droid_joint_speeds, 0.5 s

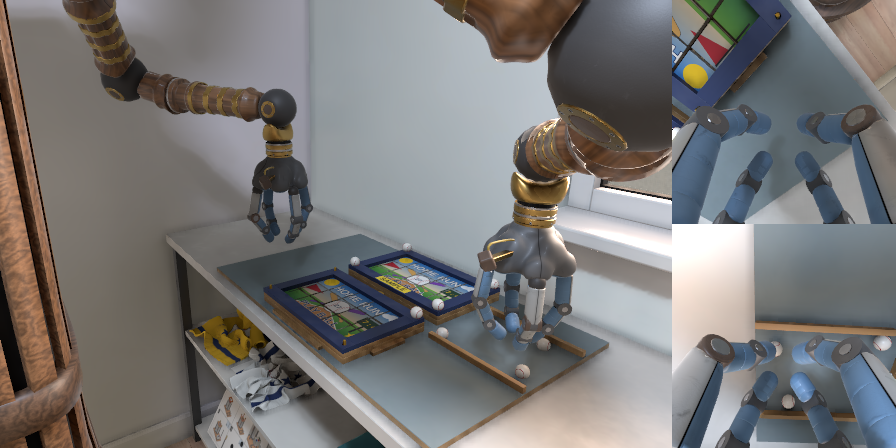R joints 67 60 -112 100 57 -77 -5, 574 -328 94, -2 1 -100, 67 75 -1, 31, tips 0 -25 180, 24 1 179, -1 25 179, -23 0 178. L joints 71 56 -120 121 46 -86 61, 462 227 125, 0 0 -100, -100 0 0, 44, tips 0 32 179, 32 0 179, 0 -32 179, -31 0 178. Torso joints 534. Base. Camera -50 -713 488, 55 78 -31, 82 -58 0

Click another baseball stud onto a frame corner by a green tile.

[-0.03, -0.05, -0.01, -0.18, -0.01, 0.10, -0.02, 0.85, 0.000, 0.002, 0.001, -0.003, -0.003, 0.000, 0.000, 0.000, 0.000, 0.000, 0.000, 0.000, 0.00, 0.00, 0.00, 0.00, 0.00, 0.00, 0.00, 0.77, 0.000, 0.000, 0.000, 0.000, 0.000, 0.000, 0.000, 0.000, 0.000, 0.000, 0.000, 0.000, -0.001, 0.000, 0.000, 0.000]
